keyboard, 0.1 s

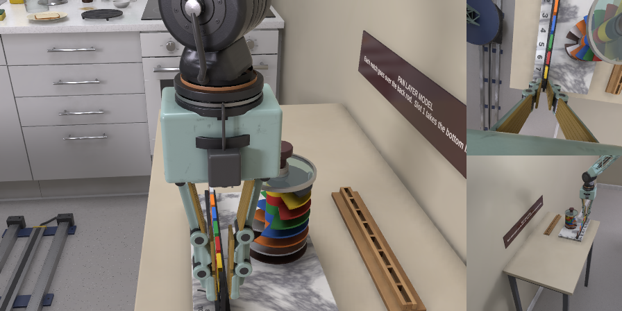R -14 419 464, 0 100 0, 99 0 10, 15. Base. Camera 1377, 0 47 88, 100 0 0

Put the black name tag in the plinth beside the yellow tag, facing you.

> r5 z5
